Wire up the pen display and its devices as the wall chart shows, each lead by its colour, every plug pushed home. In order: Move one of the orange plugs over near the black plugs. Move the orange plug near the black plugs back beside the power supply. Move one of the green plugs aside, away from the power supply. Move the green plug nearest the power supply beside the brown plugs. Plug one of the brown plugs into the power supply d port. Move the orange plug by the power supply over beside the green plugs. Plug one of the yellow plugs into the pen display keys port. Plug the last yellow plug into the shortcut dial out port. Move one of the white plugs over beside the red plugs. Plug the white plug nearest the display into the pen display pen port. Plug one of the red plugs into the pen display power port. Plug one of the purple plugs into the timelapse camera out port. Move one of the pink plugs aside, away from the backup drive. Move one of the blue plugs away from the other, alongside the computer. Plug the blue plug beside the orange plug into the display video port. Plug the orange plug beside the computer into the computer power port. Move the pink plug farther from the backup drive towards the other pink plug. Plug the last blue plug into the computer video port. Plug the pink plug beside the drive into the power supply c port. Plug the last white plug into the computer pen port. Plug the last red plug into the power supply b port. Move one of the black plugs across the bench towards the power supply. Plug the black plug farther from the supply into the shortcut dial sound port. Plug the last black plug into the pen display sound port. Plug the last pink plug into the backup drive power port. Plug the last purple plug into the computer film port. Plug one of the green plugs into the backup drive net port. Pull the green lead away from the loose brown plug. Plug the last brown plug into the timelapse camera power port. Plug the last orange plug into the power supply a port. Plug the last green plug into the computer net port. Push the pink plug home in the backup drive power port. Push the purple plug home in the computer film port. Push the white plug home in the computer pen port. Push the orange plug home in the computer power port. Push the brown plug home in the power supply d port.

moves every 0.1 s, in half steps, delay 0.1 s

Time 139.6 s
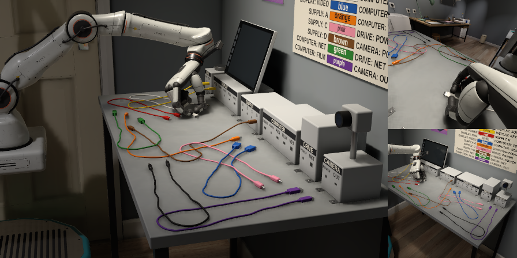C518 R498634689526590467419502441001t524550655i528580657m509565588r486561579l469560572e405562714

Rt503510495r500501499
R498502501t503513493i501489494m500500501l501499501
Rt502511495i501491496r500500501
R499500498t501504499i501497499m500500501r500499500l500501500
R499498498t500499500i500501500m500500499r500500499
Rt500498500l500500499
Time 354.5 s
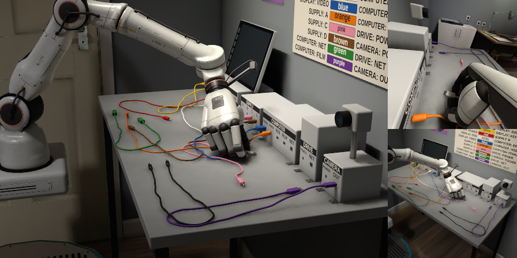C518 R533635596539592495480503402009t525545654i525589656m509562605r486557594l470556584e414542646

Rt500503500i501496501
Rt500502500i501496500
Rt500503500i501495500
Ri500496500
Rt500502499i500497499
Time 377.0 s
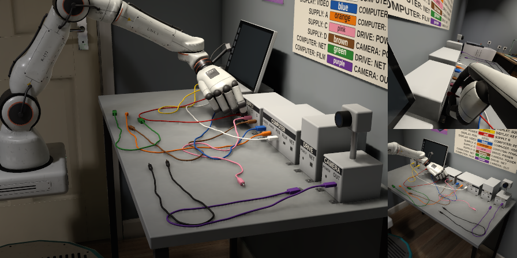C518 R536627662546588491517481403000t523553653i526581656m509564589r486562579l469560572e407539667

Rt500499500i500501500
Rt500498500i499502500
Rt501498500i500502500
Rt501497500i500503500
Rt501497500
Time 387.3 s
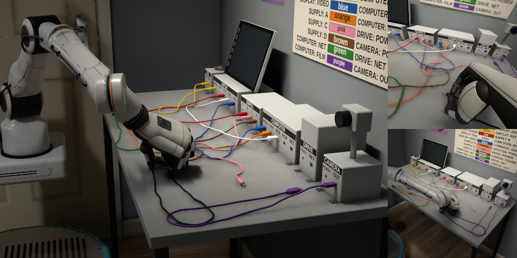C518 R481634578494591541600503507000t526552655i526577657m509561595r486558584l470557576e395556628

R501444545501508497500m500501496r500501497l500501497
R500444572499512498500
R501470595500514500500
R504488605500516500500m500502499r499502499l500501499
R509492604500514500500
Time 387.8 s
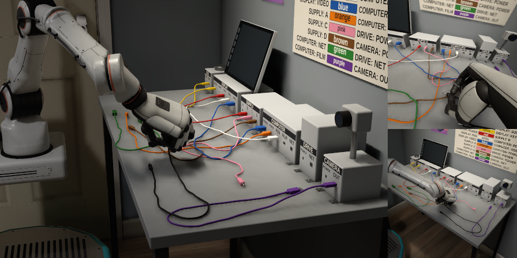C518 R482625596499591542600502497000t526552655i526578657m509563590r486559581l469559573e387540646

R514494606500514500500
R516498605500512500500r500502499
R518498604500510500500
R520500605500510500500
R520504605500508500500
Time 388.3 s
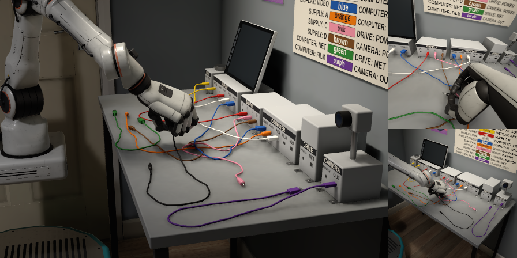C518 R486625625504591542599502484000t526553655i526578657m509564589r486561579l469560572e378531665

R520510601
R518514593501502497500
R516520580
R509524559
R505524538
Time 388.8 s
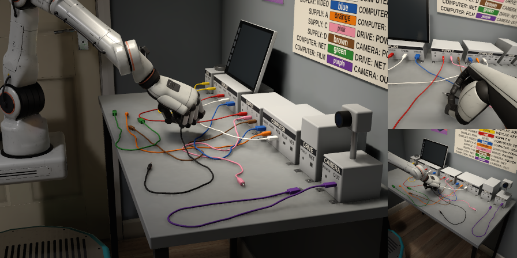C518 R491629649506591541598502481000t526553655i526578657m509564589r486561579l469560572e374529673

R503520523
R501516515t501519489i504481488m500500499
R501508506t501515492i503485491m500500498r499501499l500500499
R498502501500500500500t500511495i502489494m500501498r499501498l500501499
Rt500509495i502490494m500500499
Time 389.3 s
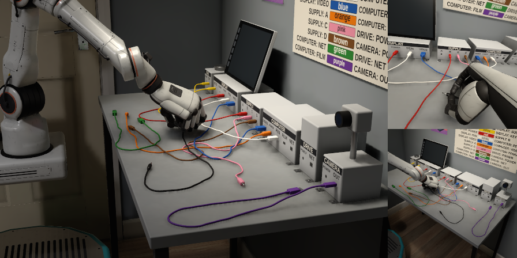C518 R492634654506591542598502481000t526552655i526578657m509564588r485562579l468560571e375529673

Rm500500501r500500499l501500500
Rt500507497i501493496r500500501l501499501
R498500501t500503499i500497499m500501500r500500501l500500501
R499502503t500499500i500501500m500500499r500500499l500501500
Rm500500499r500500499
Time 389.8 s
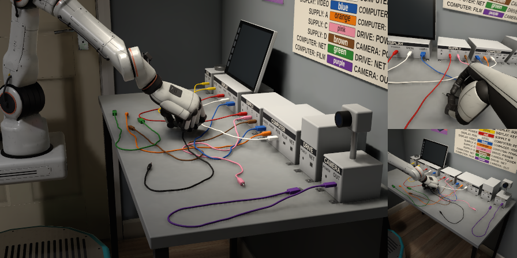C518 R491634654506591541598502481000t526552655i526578657m509565588r485562579l468560572e375529673

R498500501t500498500i500502500
Rt500497500i499503500
Rt500494500i499507500m500499504r500499502l501498503
Rt499495500i499507500m500497509r500499505l500498504
Rt499499500m500497511r500497510l501498505
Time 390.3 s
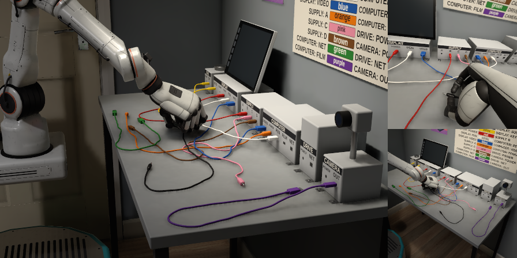C518 R491634654506591541598502481007t525546655i525585657m510563591r486561581l468559573e375529673

R497490499i500501499m499498511r500498505l501498506
R495452491m499500508r500496506
R493414474m500500503r500497505l502497505
R484418441m500501503r500499506l501498504
R474446410500498500500m500501503r500500503l501499504
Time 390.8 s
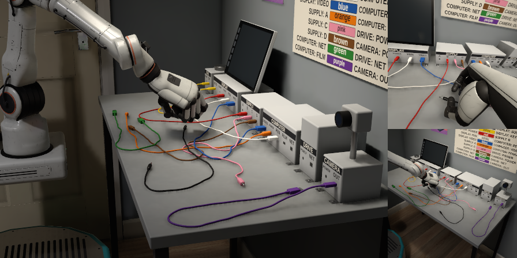C518 R490621648507591541598501481006t525547655i525587656m509561603r486556591l470555582e371528674

R469468392r500501502
R468480386500496500500l501500502
R468488386500496500500
R467494384
R466498386501498502500
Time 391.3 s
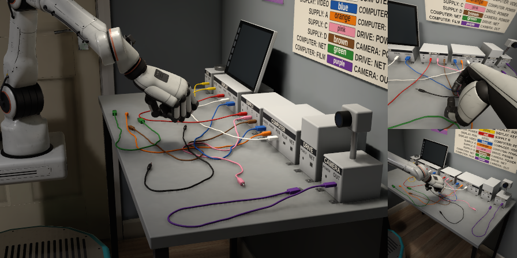C518 R482616618507591541599501483006t525547655i525587656m509562605r486557594l470555585e376531663

R467500388500498500500
R467504388500498500500
R467508388500498500500
R468516390500498500500
R470520394
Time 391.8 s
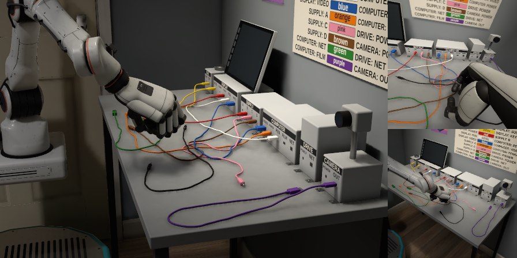C518 R473617587506590542599500485006t525547655i525587656m509562605r486557594l470555585e382539644

R472520406498498501500
R479516427499498498500
R485512447
R488510461
R492504481498500501500
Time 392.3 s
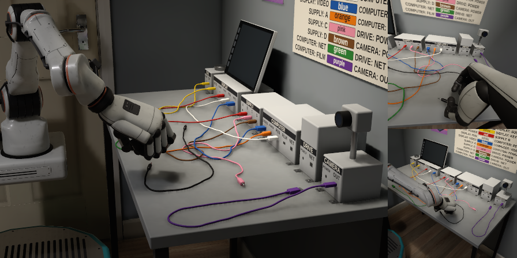C518 R468622567506590543599500487006t525547655i525587656m509562605r486557594l470555585e384549630

R497502495
hold
hold
R503522526499506503500
R506546545499510503500
R506550540499508503500
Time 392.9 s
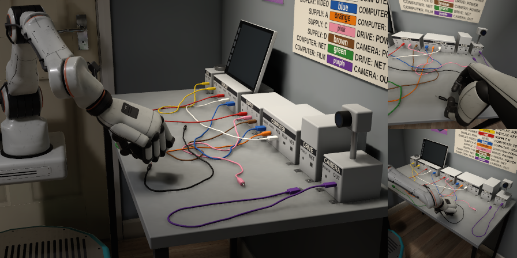C518 R468626570506591542599501484006t525547655i525587656m509562605r486557594l470555585e384546633

R503540519
R501530506
R499520503
R498508501
hold
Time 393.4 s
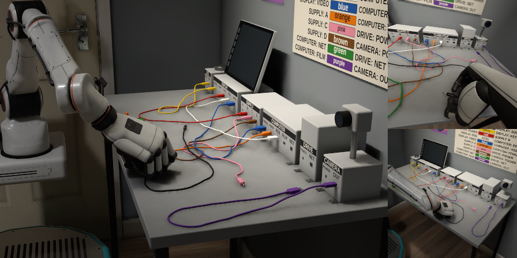C518 R469635573506591542598502481006t525547655i525587656m509562605r486557594l470555585e384546634

Rt499500500
hold
Rt499502500i500498501
Rt499504500i500496501
Ri500495500
Rt500504500i500495500
Rt500503500i500495500
Ri501495500
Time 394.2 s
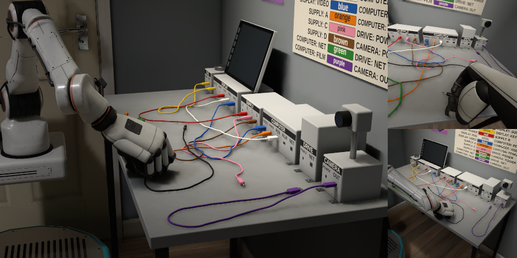C518 R469635573506591541598502481000t524552655i526582657m509562605r486557594l470555585e384546634

Rt500501499i500497499
Rt501509495i502490494m500500497r500501497l500501497
Rt502517491i503484490m500499495r500500496l501500496
Rt502517491i503484490r500500496l501501496
Rt502515493i503486492m500500495r500500496l501501496
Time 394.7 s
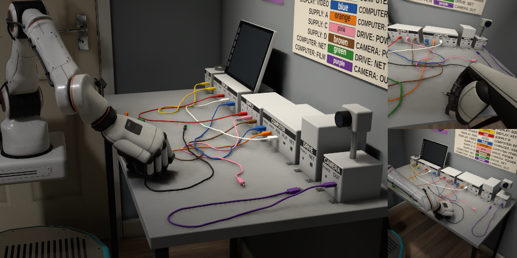C518 R469635573506591542598502481000t525553654i526579656m509561601r486557590l470556581e384546634

Rt502517492i503484491m500500495r500500496l501501496
Rt503519491i504482490r500501496l500501497
Rt503520490i504481489m500500496r500501496l500501497
Rm500500496r500501496l500501497
R499496507m500500496r500501496l500501497
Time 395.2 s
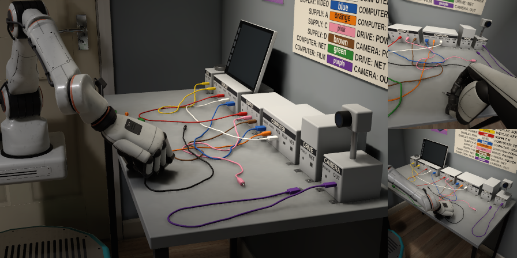C518 R469635573506591541598502481000t525554654i526579656m509561595r486558584l470558576e384546634

R502470529500494500500m500501496r499501497l500501497
R503444555500488500500t503518490i504482489r499501497
R504442580498482501500t502514493i503485492m500502498r499502498l500501498
R504458596501476502500t502516491i503483490m500502498l500501499
R505470602501476502500t503518490i504481489r500502499
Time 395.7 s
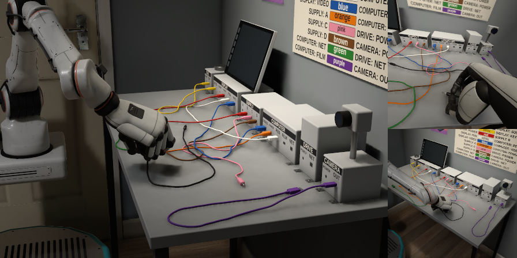C518 R469626586502591541600502491000t525554654i526579657m509563590r486560580l469559572e382540643

R503474603503478501500t502519490i501481488
R502476606503480501500t503521489i498481488
R502480606503482501500
R502482608502484499500
R500484609502486499500
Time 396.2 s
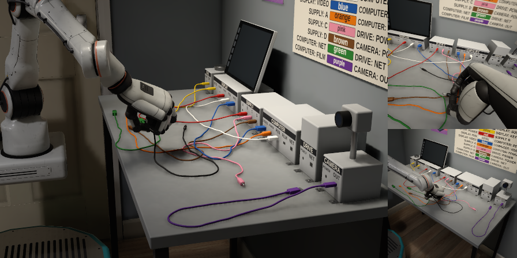C518 R469620614494591541599502510000t523554654i526579657m509564588r486561579l469560572e378533658

R500486609503488501500
R500488609503488501500
R501488606503490501500
R500488609502490499500
R499490607502490499500
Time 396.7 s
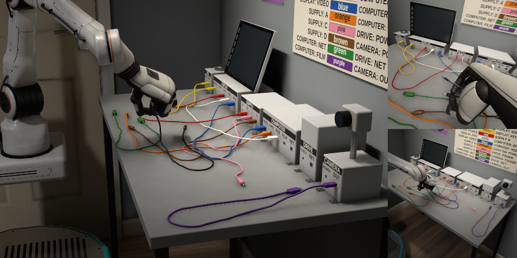C518 R468617643489591540598503520000t523554654i526578657m509564588r486561579l469560572e370528672

R498492610502492499500
R499494607500494500500
R500496609502494499500
R499498607502494499500
R500498609502494499500
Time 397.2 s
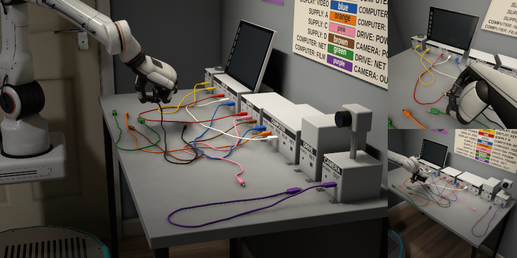C518 R468616673486591539596503527000t523554654i526578657m509564588r486561579l469560572e359527682

R501498611502496499500
R502500608502498499500
R503500607502502499500
R509500609502506499500
R512502607504510498500
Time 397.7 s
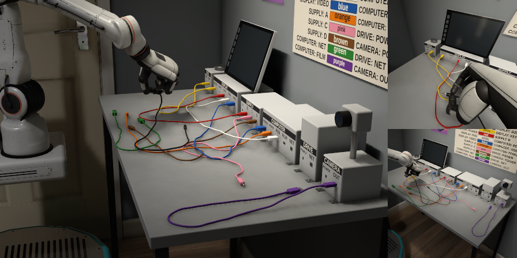C518 R468617702485591538595504529000t523554654i526579657m509564588r486561579l469560572e352527684

R518504604503514496500
R519504603501516497500
R519502603501516497500
R518504601503520496500t506520489
R516504593503522496500
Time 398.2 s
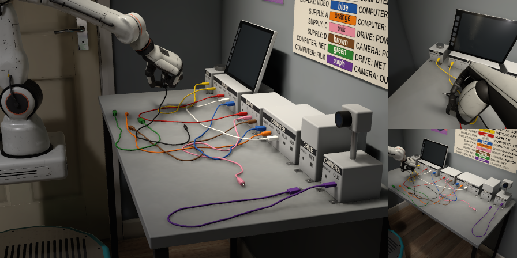C518 R472618730489591540598504517000t523554654i526579657m509564588r486561579l469560572e351527682

R514502577503522496500
R511500553501524497500
R507500539501524497500
R506500536501522497500
R503502530501522497500
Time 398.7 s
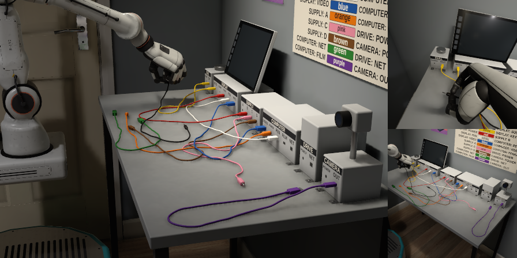C518 R476619747499591541600503496000t524554654i526578657m509564588r486561579l469560572e354527681

R504500528501524497500
R503500526502526499500
R505500527502528499500
R506502528500528500500
R506502533500532500500
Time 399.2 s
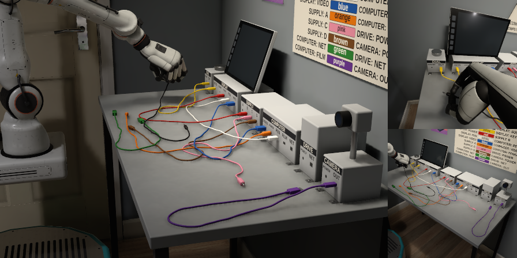C518 R477620755509591541596502473000t524554654i526579657m509564588r486561579l469560572e357527682

R506502536499534498500
R505502538499536498500
R505504538500538500500
R506504536499538498500
R505504531499536498500
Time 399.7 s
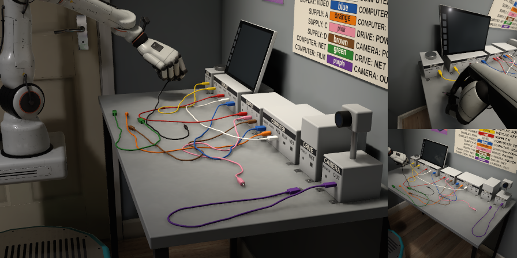C518 R479621765523591535582502443000t524554655i526579657m509564588r486561579l469560572e367528692

R504504525498536496500
R504506520498536496500
R504506516495536496500
R505506513494536497500
R505506513494536497500
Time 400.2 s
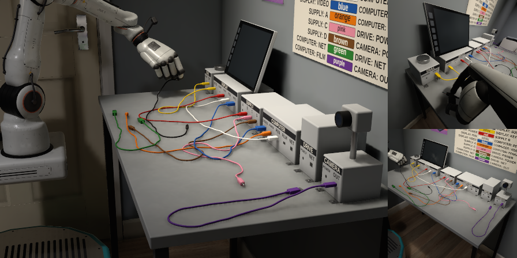C518 R482622770537590522557497418000t524554655i526579657m509564588r486561579l469560572e376532706

R504506512494536497500
R502504508496526497500
hold
hold
Rt505518490i504482488
